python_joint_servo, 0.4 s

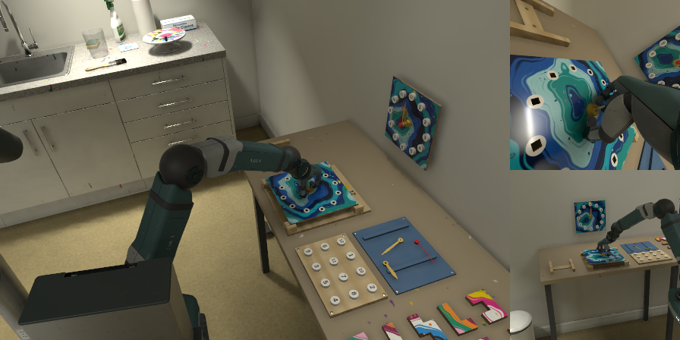R joints 55 24 97 20 -4, 435 -514 23, -3 -3 -100, 62 -78 1, 17, tips 15 25 107, 17 70 106, 7 43 74. Torso joints 423. Base. Camera -504 -276 872, 79 -5 -61, -13 -99 -9
arm.servo_j([0.958, 0.422, 1.688, 0.351, -0.073])
arm.gripper.move(0.017)
arm.move_thumb(0.015, 0.025, 0.107)
arm.move_index(0.017, 0.070, 0.106)
arm.move_middle(0.007, 0.043, 0.074)
torso.move(0.423)
base.move(0.000, 0.000, 0.000)

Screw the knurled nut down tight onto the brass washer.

arm.servo_j([0.955, 0.431, 1.687, 0.352, -0.122])
arm.gripper.move(0.015)
arm.move_thumb(0.017, 0.029, 0.107)
arm.move_index(0.017, 0.067, 0.108)
arm.move_middle(0.007, 0.044, 0.074)
